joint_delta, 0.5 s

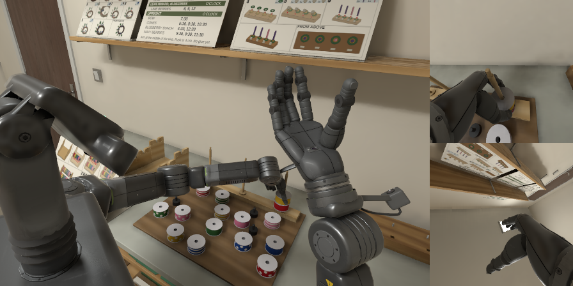R joints 53 13 -12 125 -95 21 -13, 368 -97 620, -7 7 99, 33 94 -5, 96, tips 15 -12 123, 21 106 124, 4 106 125, -13 107 122, -28 104 102. L joints 74 18 -63 57 28 -74 96, 724 182 91, 31 -25 -92, -62 -79 1, 52, tips 15 -11 124, 24 -78 125, 6 -79 125, -10 -42 56, -22 -42 51. Torso joints 302. Base. Camera 39 -307 692, 53 73 -43, 82 -58 2

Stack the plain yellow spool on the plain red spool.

R501500500500498500502500t500500500i500500500r500500500l500500500 L508539492567520466510502t500501500i500499500m500499500r500501500l500500500
